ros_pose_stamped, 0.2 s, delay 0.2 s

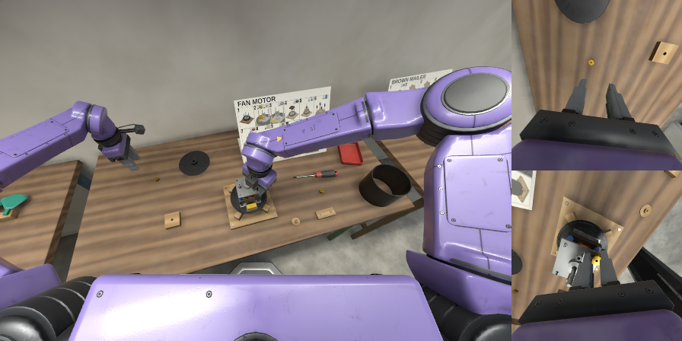R 395 -10 168, 0 0 -100, -64 -77 0, 17. L 501 451 172, 1 0 -100, -97 -26 -1, 38. Base. Head 0 57. Camera 118 0 714, 54 0 -84, 0 -100 0
right_pose: {position: {x: 0.3953, y: -0.0097, z: 0.1680}, orientation: {x: 0.941, y: -0.338, z: -0.001, w: 0.001}}
right_gripper: {position: 0.0168}
left_pose: {position: {x: 0.5011, y: 0.4512, z: 0.1717}, orientation: {x: -0.793, y: 0.610, z: -0.002, w: 0.004}}
left_gripper: {position: 0.0376}
base: {forward: 0.0000, left: 0.0000, turn_left: 0.000}
head: {pan: 0.002, tilt: 1.001}

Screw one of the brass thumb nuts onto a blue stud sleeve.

right_pose: {position: {x: 0.3965, y: -0.0095, z: 0.1668}, orientation: {x: 0.762, y: -0.647, z: -0.001, w: 0.003}}
right_gripper: {position: 0.0000}
left_pose: {position: {x: 0.5019, y: 0.4511, z: 0.1714}, orientation: {x: -0.793, y: 0.609, z: -0.002, w: 0.004}}
base: {forward: 0.0002, left: 0.0000, turn_left: 0.000}
head: {pan: 0.002, tilt: 0.999}
